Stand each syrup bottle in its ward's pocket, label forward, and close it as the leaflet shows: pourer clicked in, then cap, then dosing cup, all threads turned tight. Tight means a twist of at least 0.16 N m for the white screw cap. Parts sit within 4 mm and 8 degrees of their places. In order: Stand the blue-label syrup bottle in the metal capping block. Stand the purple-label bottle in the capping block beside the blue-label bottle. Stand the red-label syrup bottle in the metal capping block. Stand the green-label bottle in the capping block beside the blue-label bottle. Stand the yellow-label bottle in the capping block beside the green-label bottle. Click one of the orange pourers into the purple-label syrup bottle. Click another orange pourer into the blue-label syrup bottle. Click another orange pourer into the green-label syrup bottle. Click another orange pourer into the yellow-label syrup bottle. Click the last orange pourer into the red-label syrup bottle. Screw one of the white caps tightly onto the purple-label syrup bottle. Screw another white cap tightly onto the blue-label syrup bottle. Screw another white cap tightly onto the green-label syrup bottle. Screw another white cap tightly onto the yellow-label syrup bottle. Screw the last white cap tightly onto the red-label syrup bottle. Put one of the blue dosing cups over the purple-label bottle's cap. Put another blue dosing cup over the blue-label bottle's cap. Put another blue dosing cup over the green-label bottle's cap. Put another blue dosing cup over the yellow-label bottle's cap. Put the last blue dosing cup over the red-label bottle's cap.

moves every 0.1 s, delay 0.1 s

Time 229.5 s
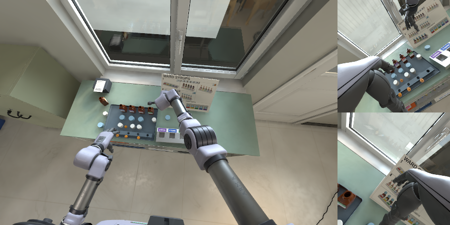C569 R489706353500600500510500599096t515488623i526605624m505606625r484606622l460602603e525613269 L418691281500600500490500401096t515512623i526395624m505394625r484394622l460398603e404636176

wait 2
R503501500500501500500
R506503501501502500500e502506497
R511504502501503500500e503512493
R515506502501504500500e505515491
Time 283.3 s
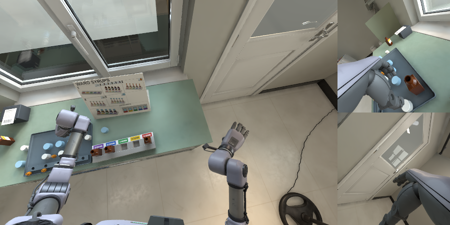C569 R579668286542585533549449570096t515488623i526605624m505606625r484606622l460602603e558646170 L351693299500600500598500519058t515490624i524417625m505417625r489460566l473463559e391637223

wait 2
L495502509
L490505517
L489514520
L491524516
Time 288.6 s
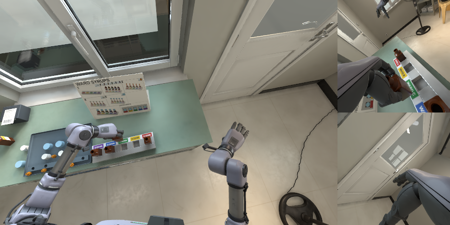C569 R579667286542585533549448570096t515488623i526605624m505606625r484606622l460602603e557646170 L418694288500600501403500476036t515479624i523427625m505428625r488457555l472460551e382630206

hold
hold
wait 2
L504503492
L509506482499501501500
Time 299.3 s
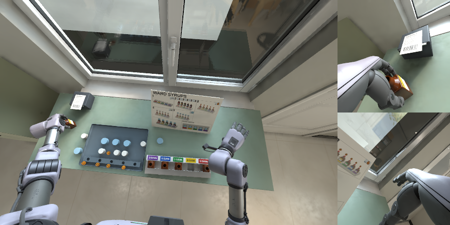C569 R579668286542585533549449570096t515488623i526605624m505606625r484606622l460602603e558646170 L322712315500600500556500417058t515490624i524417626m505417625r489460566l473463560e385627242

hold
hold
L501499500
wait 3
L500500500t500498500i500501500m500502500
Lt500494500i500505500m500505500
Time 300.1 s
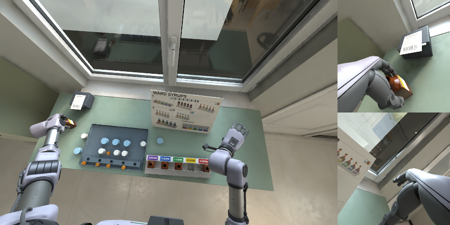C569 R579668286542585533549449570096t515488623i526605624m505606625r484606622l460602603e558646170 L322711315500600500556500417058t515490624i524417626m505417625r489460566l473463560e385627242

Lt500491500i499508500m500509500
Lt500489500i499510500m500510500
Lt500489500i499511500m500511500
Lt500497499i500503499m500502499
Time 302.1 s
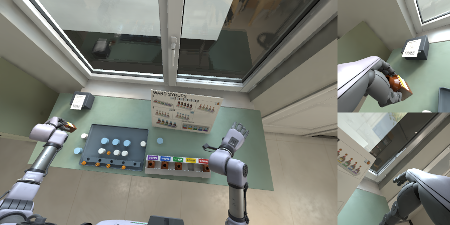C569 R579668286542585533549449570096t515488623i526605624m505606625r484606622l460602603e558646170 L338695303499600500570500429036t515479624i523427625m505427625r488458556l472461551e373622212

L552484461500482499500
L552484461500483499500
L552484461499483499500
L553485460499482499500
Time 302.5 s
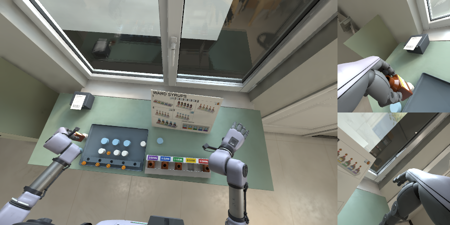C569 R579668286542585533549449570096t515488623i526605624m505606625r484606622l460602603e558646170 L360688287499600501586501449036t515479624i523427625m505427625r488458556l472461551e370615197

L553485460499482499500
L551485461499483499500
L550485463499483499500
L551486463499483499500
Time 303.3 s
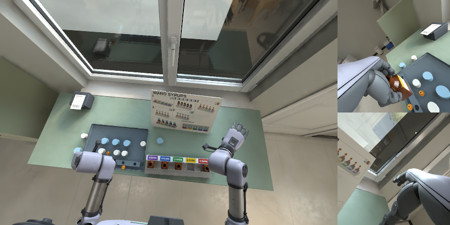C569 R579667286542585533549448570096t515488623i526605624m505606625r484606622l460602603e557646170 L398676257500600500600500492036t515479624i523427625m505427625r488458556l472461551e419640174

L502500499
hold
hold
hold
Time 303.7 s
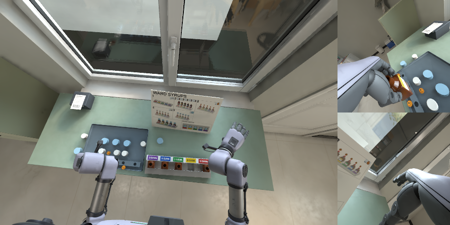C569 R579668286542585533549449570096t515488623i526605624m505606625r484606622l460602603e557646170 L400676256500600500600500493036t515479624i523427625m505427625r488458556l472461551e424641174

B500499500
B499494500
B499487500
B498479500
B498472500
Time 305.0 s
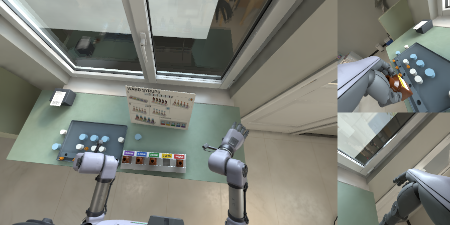C569 R580667286542585533549448570096t515488623i526605624m505606625r484606622l460602603e557646170 L400676256500600500600500493036t515479624i523427625m505427625r488458556l472461551e424641174

B495429500
B495428500
B494429500
B494428500
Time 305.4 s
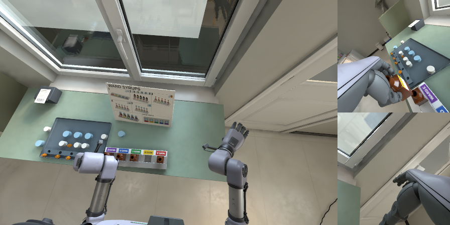C569 R580667286542585533549448570096t515488623i526605624m505606625r484606622l460602603e557646170 L400677256500600500600500493036t515479624i523427625m505427625r488458556l472461551e424641174

B495431500
B495435500
B495439500
B496443500
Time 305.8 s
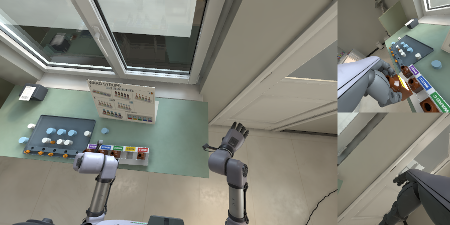C569 R580667286542585533549448570096t515488623i526605624m505606625r484606622l460602603e557646170 L400676257500600500600500493036t515479624i523427625m505427625r488458556l472461551e424641174

B497449500
B497455501
B497460501
B497468500
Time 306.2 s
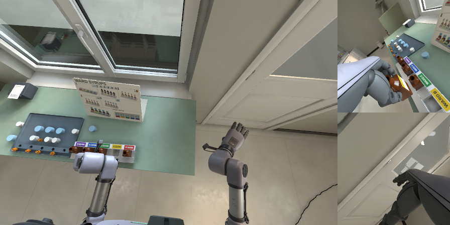C569 R579668286542585533549448570096t515488623i526605624m505606625r484606622l460602603e558646170 L400676257500600500600500493036t515479624i523427625m505427625r488458556l472461551e424641174

B498476499
B499484500
B499491500
hold
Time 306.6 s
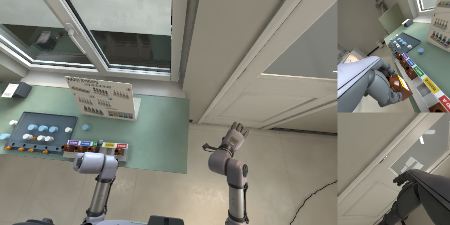C569 R579668286542585533549449570096t515488623i526605624m505606625r484606622l460602603e558646170 L400676256500600500600500493036t515479624i523427625m505427625r488458556l472461551e424641174

hold
hold
hold
hold
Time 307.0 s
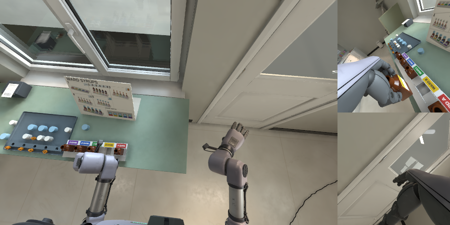C569 R579668286542585533549449570096t515488623i526605624m505606625r484606622l460602603e558646170 L400676257500600500600500493036t515479624i523427625m505427625r488458556l472461551e424641174

hold
hold
hold
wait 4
L499510506
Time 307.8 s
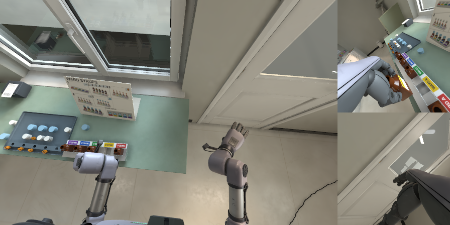C569 R579668286542585533549449570096t515488623i526605624m505606625r484606622l460602603e558646170 L400676257500600500600500493036t515479624i523427625m505427625r488458556l472461551e424641174

L498521512
L497528516
L497532518501500499500
L497534519
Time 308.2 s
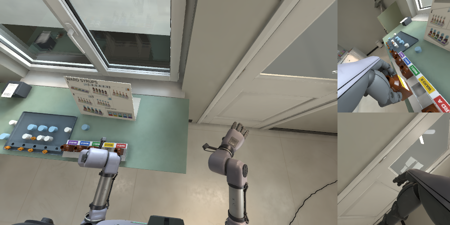C569 R579668286542585533549448570096t515488623i526605624m505606625r484606622l460602603e558646170 L399686262500600500600500493036t515479624i523427625m505427625r488458556l472461551e424643177

L497533519
L498527514
L499521508
L500512502
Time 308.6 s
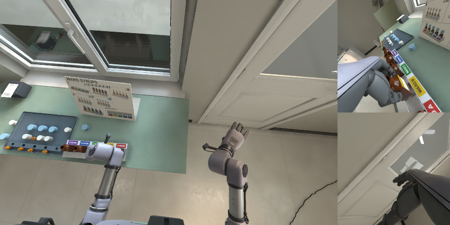C569 R579667286542585533549448570096t515488623i526605624m505606625r484606622l460602603e557646170 L398699269501600500600499493036t515479624i523427625m505427625r488458556l472461551e425646184

L500506500
L500506500
L500507500
L500504500
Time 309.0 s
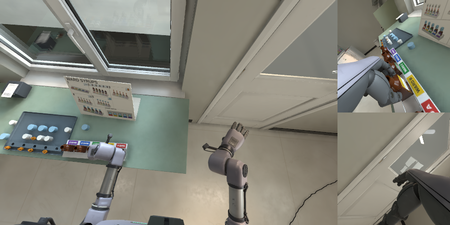C569 R579668286542585533549449570096t515488623i526605624m505606625r484606622l460602603e558646170 L398703269501600501600499493036t515479624i523427625m505427625r488458556l472461551e425646185

hold
hold
hold
L500505500
L500510500
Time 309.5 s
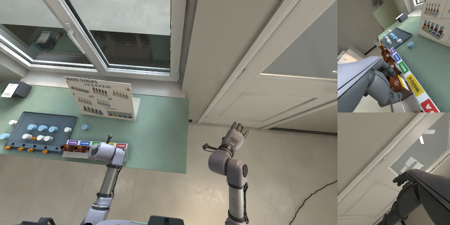C569 R579668286542585533549449570096t515488623i526605624m505606625r484606622l460602603e558646170 L398703269501600501600499493036t515479624i523427625m505427625r488458556l472461551e425646185

L500511500
L500509500
L500506500
L500504500
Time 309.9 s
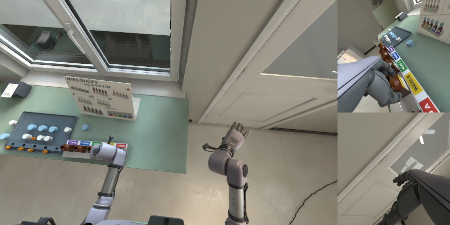C569 R579668286542585533549449570096t515488623i526605624m505606625r484606622l460602603e558646170 L398708269501600501600499493036t515479624i523427625m505427625r488458556l472461551e426647186

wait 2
Lt503479495i499511498m500511497r500499500l500499500
Lt501493499i500504499m500504499r500499500
L500500499t500501500i500499500m500499500r500501500l500501500
Lr500501500l500501500
L500500500i500499500m500499500
L500500500t500500499i500499500m500499500
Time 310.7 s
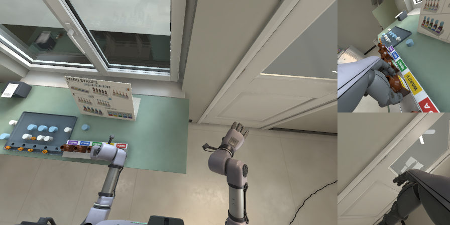C569 R579668286542585533549449570096t515488623i526605624m505606625r484606622l460602603e558646170 L398708269501600501600499493040t515481624i523426625m505426625r488458556l473461551e426647186

Lt500502500i500497500m500497500
Lt500507500i501494500m500493500r500501503l500501502
Lt500509500i501493500m500493500r500501505l500501505
Lt500506500r500500507
L500493500t500502500i500498500r500501506l500501505
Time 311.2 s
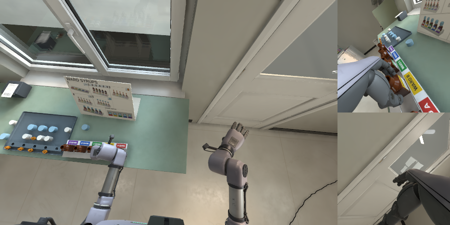C569 R579668286542585533549449570096t515488623i526605624m505606625r484606622l460602603e558646170 L398709269501600501600499493052t515487624i523420625m505420625r488459558l473462553e426647186

L500483500r500501505l500500504
L498473500l500500503
L495466501r500500502
L495471502
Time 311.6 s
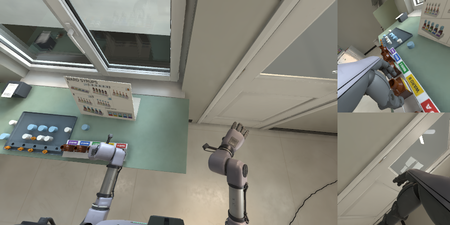C569 R579668286542585533549449570096t515488623i526605624m505606625r484606622l460602603e558646170 L397702269501600501600499493056t515489624i524418625m505418625r489460565l473462559e425646185

hold
L500497501
hold
L500500500
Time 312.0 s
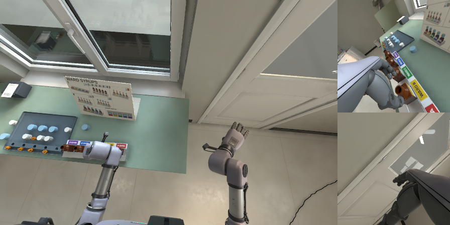C569 R579668286542585533549449570096t515488623i526605624m505606625r484606622l460602603e558646170 L396695269501600501600499493056t515489624i524418625m505418625r489460566l473462559e422646185

hold
hold
hold
L499500500
hold
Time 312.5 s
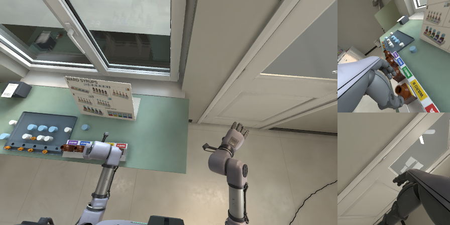C569 R579668286542585533549449570096t515488623i526605624m505606625r484606622l460602603e558646170 L396695269501600501600499493056t515489624i524418625m505418625r489460566l473462559e422646185

hold
hold
L489495504t500498500i500502500m500502500
L476490508500501500500t500494500i499506500m500506500
L460491513500502500500t500491500i499509500m500509500
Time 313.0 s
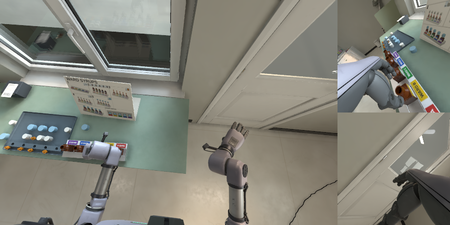C569 R580667286542585533549448570096t515488623i526605624m505606625r484606622l460602603e557646170 L395694270501600501600499493055t515488624i524418625m505418625r489460566l473462559e419645186

L450497515500502500500t500489500i499510500m500511500
L443501517500502500500t500489500i499511500m500511500
L441503518500502501500t500492500i499505500m500505500
L441505518500502501500t500497500i500504500m500504500
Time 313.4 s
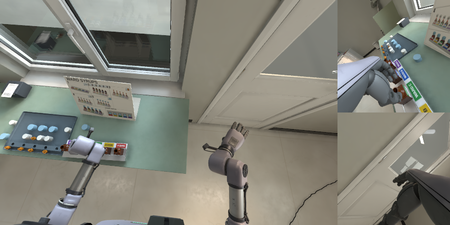C569 R579668286542585533549449570096t515488623i526605624m505606625r484606622l460602603e558646170 L375692276501600501600499490032t515477624i523430626m505430625r489460566l473462559e393636191

L441505518500502500500t500501500m500501500
L441505518500502500500t501496499i500505499m500504499r500500499
L441505518500502501500t500499500i500501500m500501500r500500501
L443507518500502501500t500497499i500502499m500502499r500501500
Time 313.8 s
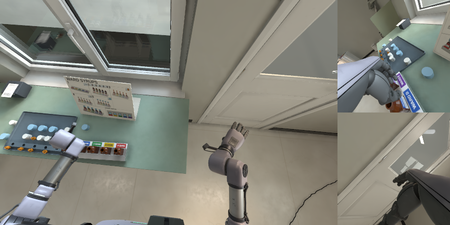C569 R579668286542585533549449570096t515488623i526605624m505606625r484606622l460602603e558646170 L350695284501600500599499487025t515474624i522434625m505434625r489460566l473462559e376624201

L449511516500502501500t500500501i500498500m500499500r500500501
L463518511
L482522505
L495518501
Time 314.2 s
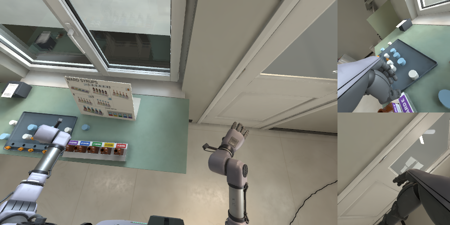C569 R579668286542585533549449570096t515488623i526605624m505606625r484606622l460602603e558646170 L328699291501600500599499485022t515472625i522435625m505435625r489460566l473462559e375624211

hold
hold
hold
hold
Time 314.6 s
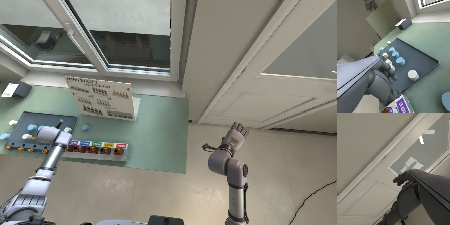C569 R579668286542585533549449570096t515488623i526605624m505606625r484606622l460602603e558646170 L326703291500600500599500485023t515472625i522434625m505434625r489460567l473462559e378627214

hold
L501500501
hold
hold
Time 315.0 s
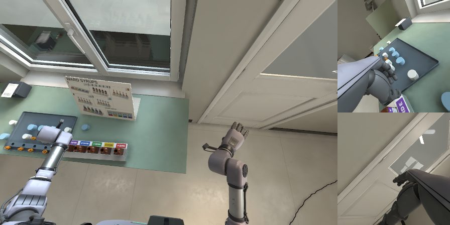C569 R579668286542585533549449570096t515488623i526605624m505606625r484606622l460602603e558646170 L327703291500600500599500485023t515472625i522434625m505434625r489460567l473462559e379627214

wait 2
B498503499
B493508497
B488514495
B484520493
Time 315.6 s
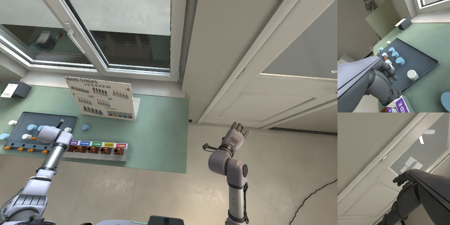C569 R580667286542585533549448570096t515488623i526605624m505606625r484606622l460602603e557646170 L327703291500600500599500485023t515472625i522434625m505434625r489460567l473462559e379628214

B480525491
B475530489
B471535487
B467539486
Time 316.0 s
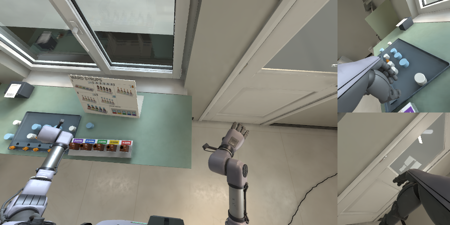C569 R579667286542585533549448570096t515488623i526605624m505606625r484606622l460602603e558646170 L327703291500600500599500485023t515472625i522434625m505434625r489460567l473462559e379628214

B464543484
B461546483
B459549482
B457552482
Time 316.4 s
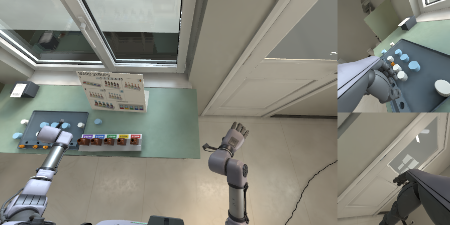C569 R579667286542585533549449570096t515488623i526605624m505606625r484606622l460602603e558646170 L327703291500600500599500485023t515472625i522434625m505434625r489460567l473462559e379628214

B455555480
B454557480
B454557479
B453557479
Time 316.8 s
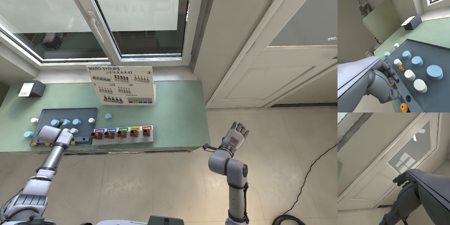C569 R579668286542585532549449570096t515488623i526605624m505606625r484606622l460602603e558646170 L327703291500600500599500485023t515472625i522434625m505434625r489460567l473462559e379628214

B454555480
B454555480
B455555480
B458552481
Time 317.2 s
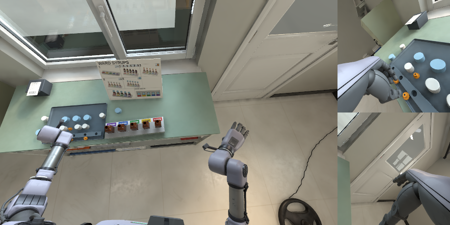C569 R579667286542585533549449570096t515488623i526605624m505606625r484606622l460602603e558646170 L327703291500600500599500485023t515472625i522434625m505434625r489460567l473462559e379628214

B461548483
B463545484
B465542485
B469537486
